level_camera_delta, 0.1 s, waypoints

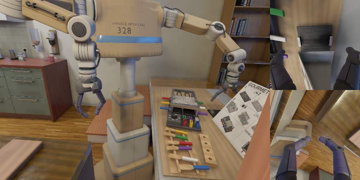R -163 286 493, 0 100 0, -86 0 -50, 23, tips 0 -20 146, 0 20 146. L 623 400 876, -1 100 0, 100 1 -6, 126, tips 0 92 134, 0 -92 135. Base. Camera 515, 1 35 94, 100 -3 0

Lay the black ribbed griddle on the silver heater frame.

R499500499499500499499t500501499i500500499 L498531499499500499499t500500501i500500500 B501500500
